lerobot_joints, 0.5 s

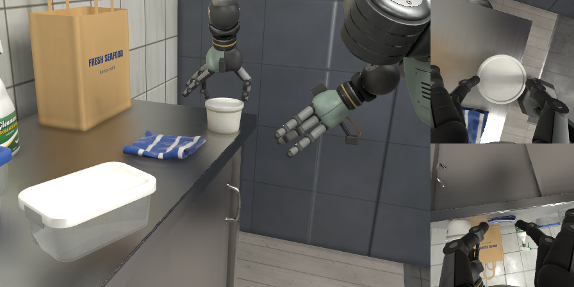R joints 58 0 -81 119 -62 -61 29, 330 261 72, 38 68 -63, -83 54 9, 50, tips 0 -34 145, 23 103 129, 0 33 147, -23 103 129. L joints 125 -18 132 103 59 7 -105, 597 316 100, 31 -15 -94, -44 -90 0, 83, tips 0 52 145, 23 -102 130, 0 -49 147, -23 -102 129. Torso joints 734. Camera -587 735 423, 89 -30 -35, -31 -95 3
{"right_j1.pos": 57.9, "right_j2.pos": -0.2, "right_j3.pos": -81.3, "right_j4.pos": 119.3, "right_j5.pos": -62.1, "right_j6.pos": -61.2, "right_j7.pos": 29.4, "right_grip.pos": 39, "right_thumb_x.pos": 0.0, "right_thumb_y.pos": -34.4, "right_thumb_z.pos": 145.0, "right_index_x.pos": 23.0, "right_index_y.pos": 102.7, "right_index_z.pos": 129.0, "right_middle_x.pos": 0.0, "right_middle_y.pos": 33.0, "right_middle_z.pos": 146.7, "right_ring_x.pos": -23.0, "right_ring_y.pos": 102.8, "right_ring_z.pos": 129.1, "left_j1.pos": 124.8, "left_j2.pos": -18.1, "left_j3.pos": 132.4, "left_j4.pos": 102.9, "left_j5.pos": 59.2, "left_j6.pos": 6.6, "left_j7.pos": -105.2, "left_grip.pos": 66, "left_thumb_x.pos": 0.0, "left_thumb_y.pos": 52.4, "left_thumb_z.pos": 145.2, "left_index_x.pos": 23.0, "left_index_y.pos": -102.1, "left_index_z.pos": 129.5, "left_middle_x.pos": 0.0, "left_middle_y.pos": -48.7, "left_middle_z.pos": 146.7, "left_ring_x.pos": -23.0, "left_ring_y.pos": -102.5, "left_ring_z.pos": 129.1, "t1.pos": 734.5}

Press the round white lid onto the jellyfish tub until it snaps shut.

{"right_j1.pos": 57.9, "right_j2.pos": -0.2, "right_j3.pos": -81.3, "right_j4.pos": 119.3, "right_j5.pos": -62.0, "right_j6.pos": -61.1, "right_j7.pos": 29.4, "right_grip.pos": 40, "right_thumb_x.pos": 0.0, "right_thumb_y.pos": -34.8, "right_thumb_z.pos": 144.9, "right_index_x.pos": 23.0, "right_index_y.pos": 102.2, "right_index_z.pos": 129.4, "right_middle_x.pos": 0.0, "right_middle_y.pos": 33.3, "right_middle_z.pos": 146.4, "right_ring_x.pos": -23.0, "right_ring_y.pos": 102.3, "right_ring_z.pos": 129.4, "left_j1.pos": 124.1, "left_j2.pos": -18.2, "left_j3.pos": 132.7, "left_j4.pos": 103.1, "left_j5.pos": 58.7, "left_j6.pos": 5.5, "left_j7.pos": -104.9, "left_grip.pos": 62, "left_thumb_x.pos": 0.0, "left_thumb_y.pos": 49.3, "left_thumb_z.pos": 144.5, "left_index_x.pos": 23.0, "left_index_y.pos": -103.1, "left_index_z.pos": 129.5, "left_middle_x.pos": 0.0, "left_middle_y.pos": -47.1, "left_middle_z.pos": 146.6, "left_ring_x.pos": -23.0, "left_ring_y.pos": -103.5, "left_ring_z.pos": 129.1, "t1.pos": 734.4}
